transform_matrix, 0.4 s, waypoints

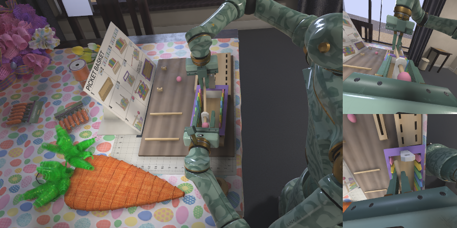R 508 -227 156, 0 0 -100, -100 -7 0, 8. L 498 -72 164, -7 -100 0, -100 7 0, 44. Base. Camera 390 654 1011, 20 -64 -74, -98 -11 -16
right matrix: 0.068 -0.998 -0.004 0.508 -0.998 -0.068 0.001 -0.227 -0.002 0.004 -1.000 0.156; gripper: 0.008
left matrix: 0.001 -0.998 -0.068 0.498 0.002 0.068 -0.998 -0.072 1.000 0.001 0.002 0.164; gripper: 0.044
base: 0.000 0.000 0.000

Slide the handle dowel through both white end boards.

right matrix: -0.023 -1.000 -0.007 0.493 -1.000 0.023 -0.018 -0.226 0.018 0.007 -1.000 0.159; gripper: 0.000
left gripper: 0.034
base: 0.000 0.000 -0.001
